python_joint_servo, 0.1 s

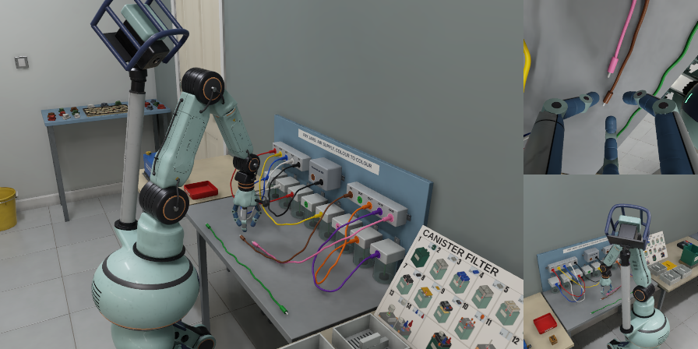R joints -14 9 135 -4 27 -158, 290 81 73, -2 1 -100, -100 8 2, 40, tips 0 -28 146, 25 14 146, -24 14 146. Torso joints 215. Base. Camera -397 -1257 871, 46 81 -37, 87 -49 0
arm.servo_j([-0.242, 0.163, 2.364, -0.067, 0.463, -2.764])
arm.gripper.move(0.040)
arm.move_thumb(0.000, -0.028, 0.146)
arm.move_index(0.025, 0.014, 0.146)
arm.move_middle(-0.024, 0.014, 0.146)
torso.move(0.215)
base.move(0.000, 0.000, 0.000)

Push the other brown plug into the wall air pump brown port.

arm.servo_j([-0.248, 0.225, 2.377, -0.082, 0.388, -2.785])
